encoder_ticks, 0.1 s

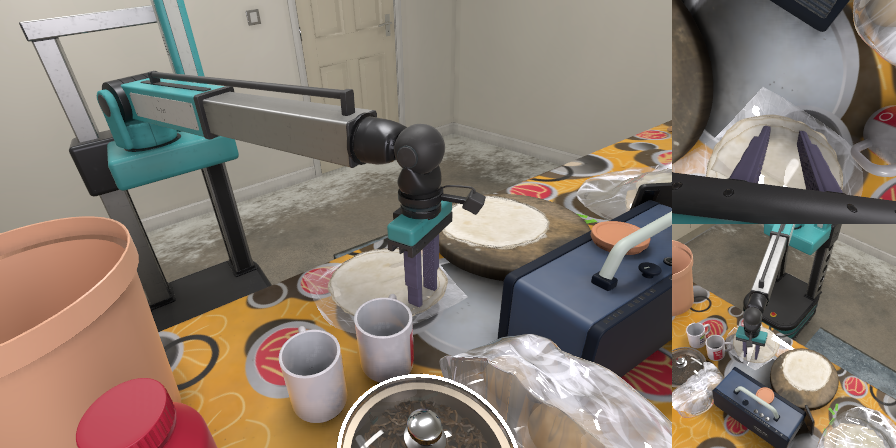R joints -22 88 374 0 -87 1, 882 330 768, 0 0 -100, 36 -93 0, 41. Torso joints 551. Camera 1330 -21 1246, -79 35 -50, 47 87 -12
1802,3047,374,2048,1053,2057,41,551

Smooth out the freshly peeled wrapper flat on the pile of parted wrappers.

1802,3060,375,2048,1039,2057,50,551
